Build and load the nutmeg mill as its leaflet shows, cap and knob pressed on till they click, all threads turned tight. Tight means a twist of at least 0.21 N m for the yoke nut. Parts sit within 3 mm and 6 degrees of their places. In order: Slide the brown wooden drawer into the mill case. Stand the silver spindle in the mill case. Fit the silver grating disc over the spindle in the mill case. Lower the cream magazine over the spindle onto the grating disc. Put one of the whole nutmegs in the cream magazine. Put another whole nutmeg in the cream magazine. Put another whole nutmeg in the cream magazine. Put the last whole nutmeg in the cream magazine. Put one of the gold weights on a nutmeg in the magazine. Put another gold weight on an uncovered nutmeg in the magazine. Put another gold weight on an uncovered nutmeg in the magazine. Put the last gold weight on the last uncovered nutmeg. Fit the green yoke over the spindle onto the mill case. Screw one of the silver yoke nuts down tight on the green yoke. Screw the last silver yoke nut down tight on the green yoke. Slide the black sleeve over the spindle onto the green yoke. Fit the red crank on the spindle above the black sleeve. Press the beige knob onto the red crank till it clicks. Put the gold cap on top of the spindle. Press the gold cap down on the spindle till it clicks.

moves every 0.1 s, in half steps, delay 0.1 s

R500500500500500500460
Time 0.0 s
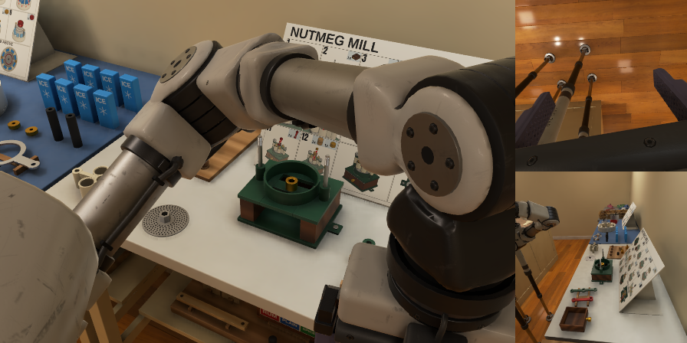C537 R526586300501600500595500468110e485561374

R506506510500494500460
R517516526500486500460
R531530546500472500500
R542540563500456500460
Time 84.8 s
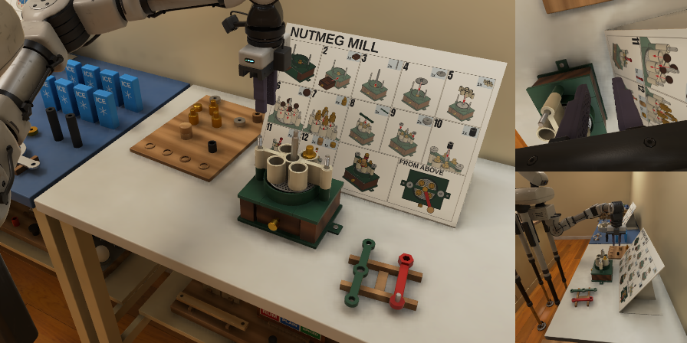C537 R499618469501600500548500588026e408577466

R451540578
R451540578
R450538580
R449540581
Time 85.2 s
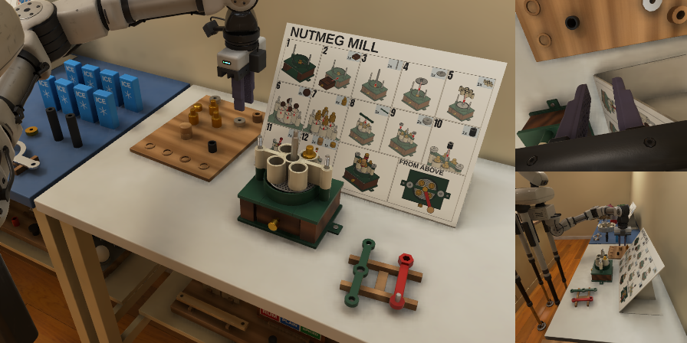C537 R488626486501600500548499588026e399582468

R450538580
R453538574
R457534567
R466526555
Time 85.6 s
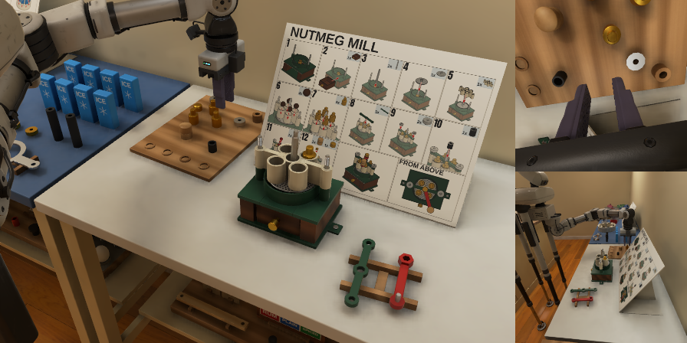C537 R478635503500600500548500588026e393587469

R477518535
R491508516
R498502503
hold
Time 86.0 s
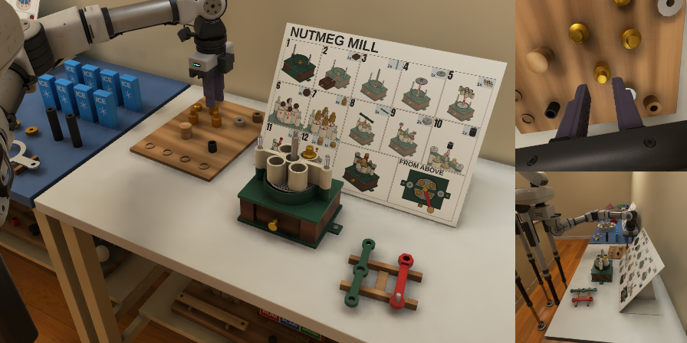C537 R473638510500600500547499588026e393588469

hold
R502518501
R502536501
R500542500
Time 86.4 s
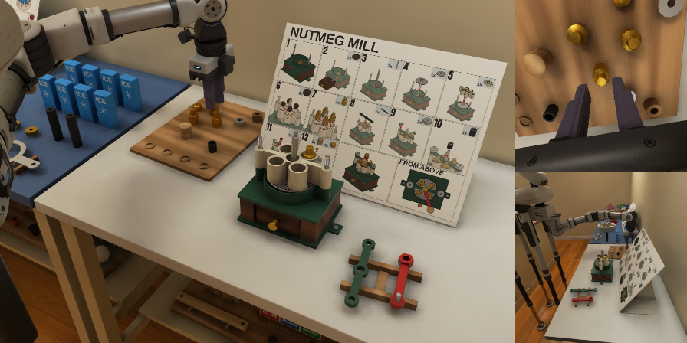C537 R474642510500600501547499588026e392590469

R500536500
R501522498
hold
R500500500
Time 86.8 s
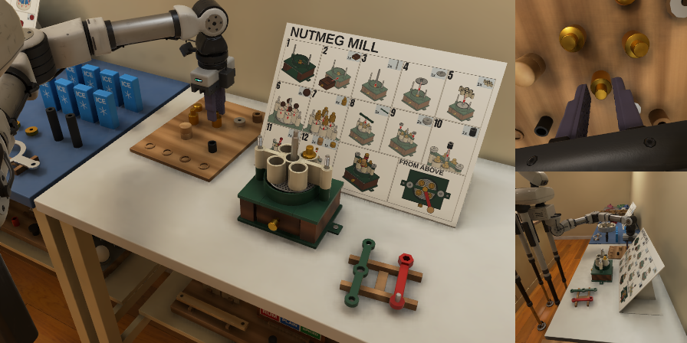C537 R474647510500600501547499588026e392593469

hold
R500500500502500501474
R500500500
hold
hold
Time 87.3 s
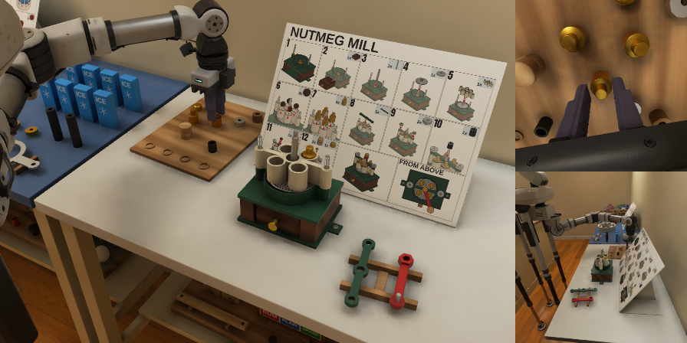C537 R474647510500600501547499588013e392592469

hold
hold
R501496498
R504480493e497498498
R508462482
